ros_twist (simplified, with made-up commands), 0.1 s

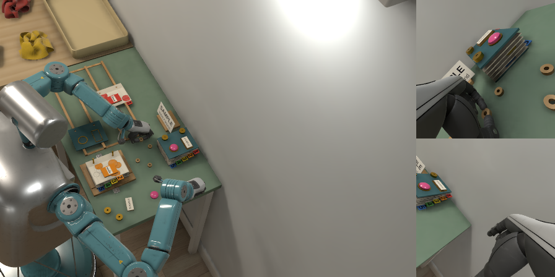R 468 -413 175, 0 0 -100, 100 -9 0, 72, tips 15 -12 123, 16 106 124, 6 44 74. L 563 -29 4, 0 0 -100, -94 34 0, 5, tips 18 -32 106, 18 -61 108, 6 -43 69. Base. Camera -159 -864 1665, 47 33 -82, 70 -70 12

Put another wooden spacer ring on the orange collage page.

right_twist: {linear: {x: 0.000, y: 0.000, z: 0.000}, angular: {x: 0.00, y: 0.00, z: 0.00}}
right_gripper: {position: 0.071}
right_thumb: {thumb_x: 0.000, thumb_y: 0.000, thumb_z: 0.000}
right_index: {index_x: 0.000, index_y: 0.000, index_z: 0.000}
right_middle: {middle_x: 0.000, middle_y: 0.000, middle_z: 0.000}
left_twist: {linear: {x: -0.103, y: -0.005, z: 0.116}, angular: {x: -0.01, y: 0.00, z: -0.25}}
left_gripper: {position: 0.003}
left_thumb: {thumb_x: 0.000, thumb_y: 0.000, thumb_z: 0.000}
left_index: {index_x: 0.000, index_y: 0.000, index_z: 0.000}
left_middle: {middle_x: 0.000, middle_y: 0.000, middle_z: 0.000}
cmd_vel: {linear: {x: 0.000, y: 0.000}, angular: {z: 0.00}}
